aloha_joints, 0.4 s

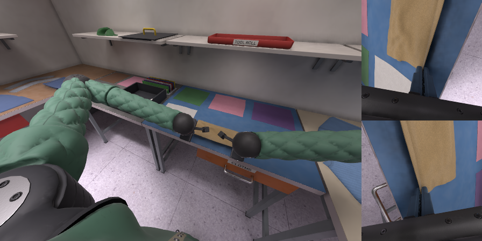R joints 93 38 -108 140 44 -88 19, 577 -64 779, 59 -2 -81, 81 -3 59, 2. L joints 87 55 -103 143 40 -82 3, 584 167 782, 59 -2 -81, -81 2 -59, 2. Torso joints 506. Base. Camera 138 36 1273, 69 31 -65, 41 -91 0
[1.523, 0.954, -1.798, 2.494, 0.695, -1.436, 0.048, 0.02, 1.619, 0.655, -1.888, 2.436, 0.762, -1.543, 0.336, 0.02, 0.506, 0.000, 0.000, 0.000]

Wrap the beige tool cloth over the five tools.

[1.527, 0.954, -1.793, 2.488, 0.706, -1.431, 0.042, 0.13, 1.623, 0.654, -1.886, 2.430, 0.770, -1.543, 0.328, 0.13, 0.506, 0.000, 0.000, 0.000]
